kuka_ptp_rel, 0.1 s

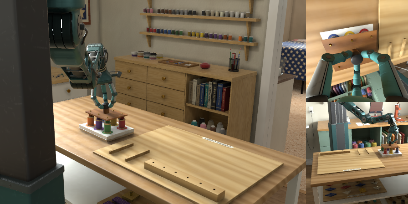R joints -24 52 56 -4 -76 170, 629 210 968, -5 -22 -98, -85 -50 16, 27, tips 0 -23 152, 18 11 152, -19 11 152. Torso joints 706. Base. Camera -633 -582 1404, 88 39 -27, 42 -91 2

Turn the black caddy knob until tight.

PTP_REL {A1 1.03, A2 -1.07, A3 2.43, A4 6.68, A5 -2.34, A6 -11.55}
GRIP(29.3)
